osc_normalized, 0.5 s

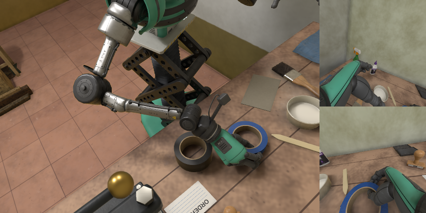R 523 -345 18, 43 56 -70, 78 -62 -1, 17, tips 16 34 122, 23 65 124, 7 68 124, -10 40 64, -21 39 58. L 485 -3 301, 32 -75 -58, -95 -29 -15, 96, tips 15 12 123, 21 -106 124, 4 -106 125, -13 -107 122, -28 -104 102. Camera 583 -739 692, -46 46 -76, 82 55 -16

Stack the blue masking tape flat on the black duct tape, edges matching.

[0.000, 0.000, 0.000, 0.000, 0.000, 0.000, 1.00, 0.002, 0.046, -0.014, -0.005, -0.041, -0.008, -0.001, -0.035, -0.009, 0.001, 0.007, -0.033, -0.002, 0.009, -0.029, 0.000, 0.000, 0.000, 0.000, 0.000, 0.000, -1.00, 0.000, 0.000, 0.000, 0.000, 0.000, 0.000, 0.000, 0.000, 0.000, 0.000, 0.000, 0.000, 0.000, 0.000, 0.000]
